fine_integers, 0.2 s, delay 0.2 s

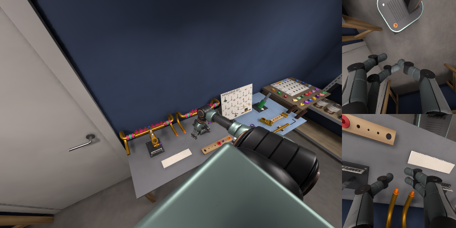R 365 -487 960, -4 9 -99, -12 99 10, 23, tips 0 -21 145, 12 19 147, -12 20 147. L 193 267 944, -2 -2 -100, -81 58 0, 8, tips 0 6 144, 12 -33 146, -12 -5 145. Base. Head -38 47. Camera 114 -50 1693, 54 -42 -73, -61 -79 0
36474,-48718,95976,1846,-31020,-1497,2344,0,-2094,14523,1151,1910,14661,-1151,2010,14668,19281,26749,94351,14248,-27730,165,791,0,585,14378,1151,-3335,14649,-1152,-498,14479,0,0,0,-6576,8216

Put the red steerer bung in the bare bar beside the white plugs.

30163,-57792,91614,3411,-30814,-1581,2406,0,-2105,14521,1151,1904,14640,-1151,2046,14674,19247,26741,94346,14250,-27733,176,694,0,530,14361,1151,-3302,14644,-1151,-446,14457,5,-9,-1,-6574,8216
